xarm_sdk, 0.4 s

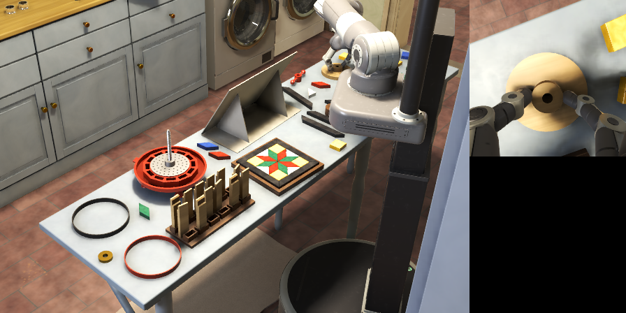R 244 -749 821, 12 -17 -98, -76 -65 2, 42, tips 0 -34 176, 30 125 157, 0 31 179, -30 124 157. Base. Camera -11 1821 2147, 22 -78 -58, -96 -27 1
arm.set_servo_cartesian([243.9, -748.6, 821.0, 178.6, -11.8, -49.4])
arm.set_gripper_position(234)
arm.move_thumb(0.0, -34.2, 176.0)
arm.move_index(30.3, 124.6, 157.1)
arm.move_middle(0.0, 31.0, 178.8)
arm.move_ring(-30.3, 124.2, 157.0)
base.move(0.0, 0.0, 0.0)

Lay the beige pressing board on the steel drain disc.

arm.set_servo_cartesian([243.4, -748.7, 838.9, 178.5, -11.8, -49.3])
arm.set_gripper_position(136)
arm.move_thumb(0.0, -19.2, 170.9)
arm.move_index(30.3, 113.9, 165.4)
arm.move_middle(0.0, 6.7, 169.8)
arm.move_ring(-30.3, 114.0, 165.3)
